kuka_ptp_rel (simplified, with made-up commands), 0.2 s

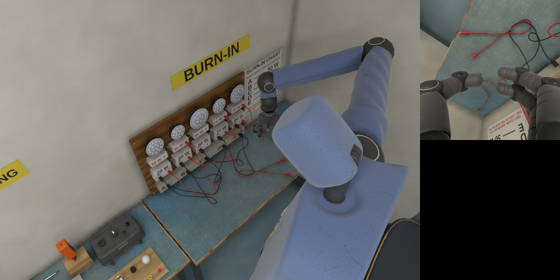R joints 107 82 -123 122 -80 -14 107, 512 -592 264, 1 -16 -99, 92 38 -5, 22, tips 0 -23 159, 15 21 160, -15 22 160. Torso joints 921. Base. Camera 8 395 1424, 47 -50 -73, -78 -61 -8

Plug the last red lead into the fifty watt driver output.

PTP_REL {A1 -2.37, A2 2.75, A3 -0.88, A4 -2.44, A5 2.14, A6 -1.11, A7 4.30}
GRIP(22.4)
